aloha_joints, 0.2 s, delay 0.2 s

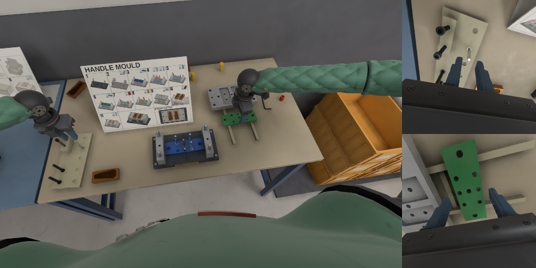R joints 64 55 -97 111 -116 70 -30, 633 -268 910, 1 0 -100, -100 -4 -1, 74. L joints 60 74 -90 115 69 -68 46, 589 449 962, 1 0 -100, 0 -100 0, 26. Torso joints 913. Base. Head -9 60. Camera 129 -8 1655, 49 -8 -87, -15 -99 0
[1.051, 1.287, -1.564, 2.013, 1.200, -1.189, 0.796, 0.24, 1.115, 0.956, -1.690, 1.940, -2.027, 1.215, -0.525, 0.67, 0.913, 0.000, 0.000, 0.000, -0.154, 1.041]

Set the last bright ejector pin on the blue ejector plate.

[1.048, 1.284, -1.565, 2.012, 1.196, -1.186, 0.799, 0.24, 1.115, 0.956, -1.690, 1.941, -2.027, 1.215, -0.525, 0.67, 0.913, 0.000, 0.000, 0.000, -0.153, 1.040]
